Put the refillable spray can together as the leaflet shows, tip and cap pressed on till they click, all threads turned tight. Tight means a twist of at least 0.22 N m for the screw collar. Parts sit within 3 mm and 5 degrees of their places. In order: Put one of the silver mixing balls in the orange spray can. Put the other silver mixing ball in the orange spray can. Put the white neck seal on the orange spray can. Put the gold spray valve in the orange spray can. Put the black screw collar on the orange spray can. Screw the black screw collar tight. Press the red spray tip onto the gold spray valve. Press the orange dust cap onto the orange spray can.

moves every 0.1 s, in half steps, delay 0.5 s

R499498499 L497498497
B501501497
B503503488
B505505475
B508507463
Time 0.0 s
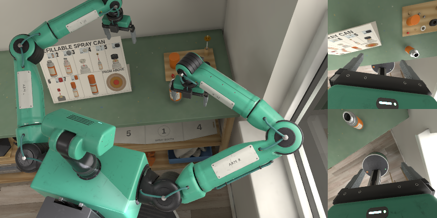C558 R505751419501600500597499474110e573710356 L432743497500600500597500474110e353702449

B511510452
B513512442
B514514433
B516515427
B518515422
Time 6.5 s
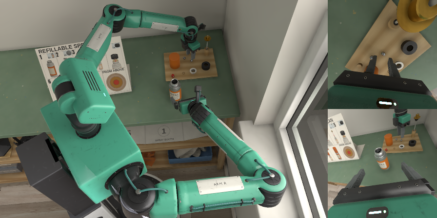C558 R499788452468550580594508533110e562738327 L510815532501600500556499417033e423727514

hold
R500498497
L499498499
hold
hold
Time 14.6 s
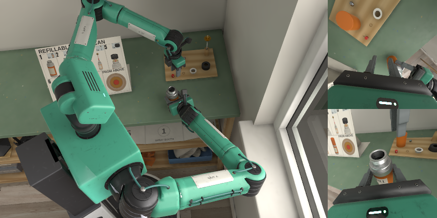C558 R484807465459542581589500545057e553760342 L490791488500600500555500417035e405712517

L523530598
L522544588
L518556572
L509558541
L504548516
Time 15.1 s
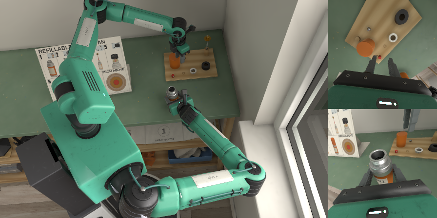C558 R484807465459542581589500545057e553760342 L496799516500600500555500417035e407716517

L500526500
hold
L500498494
hold
hold
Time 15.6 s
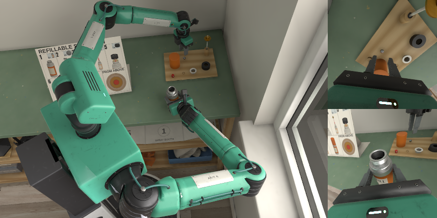C558 R484807465459542581589500545057e553761342 L500812537500600499555500417035e415724517

hold
L500518497
L501538499
L501546499
L501538499
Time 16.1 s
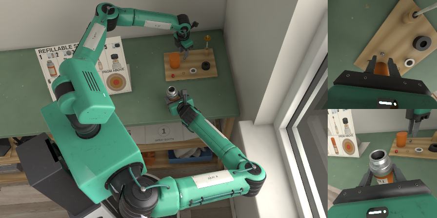C558 R484807465459542581589500545057e553761342 L501815537500600500555500417035e415726516

L500524497
L500508497
hold
hold
L500498497500500500465
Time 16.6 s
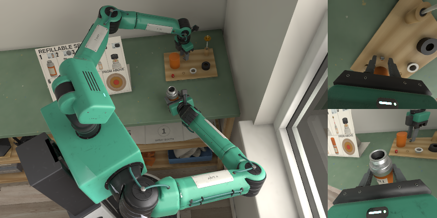C558 R484807465459542581589500545057e553761342 L501823537500600500555500417035e418730516

hold
hold
hold
L497492497
L497470497e500484500
L499444496e497472503
